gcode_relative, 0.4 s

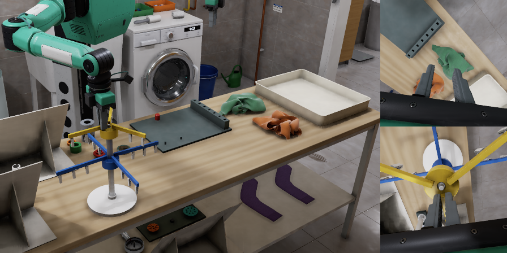R 605 -656 310, 1 1 -100, 90 -43 0, 7. L 547 187 429, 0 0 -100, -18 98 0, 31. Base. Camera 1459 -1650 1017, -42 77 -48, 87 50 4

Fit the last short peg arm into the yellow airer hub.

T1 G91 G1 X-0.4 Y0.2 Z0.1 A0.0 B0.0 C0.0 S18.8
